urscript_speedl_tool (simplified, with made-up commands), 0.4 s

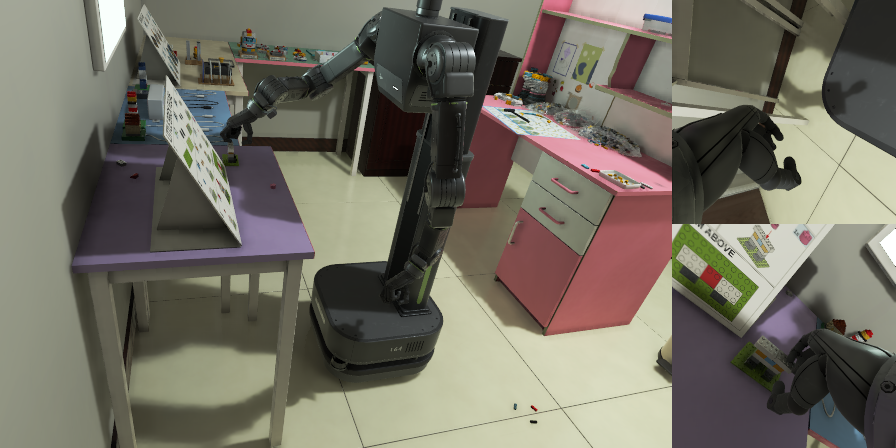R -236 556 1333, -3 100 -1, -97 -4 -23, 16, tips 14 20 90, 14 61 87, 6 37 62, -8 34 56, -18 33 50. L 312 935 1102, 9 91 -41, 100 -8 5, 16, tips 14 -20 91, 14 -60 92, 6 -37 62, -8 -34 55, -18 -33 50. Base. Camera 1361, 7 51 86, 99 -13 0

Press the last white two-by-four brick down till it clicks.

right: speedl(in_tool([0.003, -0.002, -0.057, 0.00, 0.00, 0.00]), a=5)
right: rq_move(204)
right: set_thumb([0.000, 0.000, 0.000])
right: set_index([-0.001, -0.001, 0.007])
right: set_middle([0.000, 0.000, 0.000])
right: set_ring([0.000, 0.000, 0.000])
right: set_little([0.000, 0.000, 0.000])
left: speedl(in_tool([0.000, -0.001, 0.000, 0.00, 0.00, 0.00]), a=5)
left: rq_move(204)
left: set_thumb([0.000, 0.000, 0.000])
left: set_index([0.000, 0.000, 0.000])
left: set_middle([0.000, 0.000, 0.000])
left: set_ring([0.000, 0.000, 0.000])
left: set_little([0.000, 0.000, 0.000])
set_base([0.000, 0.000, 0.000])
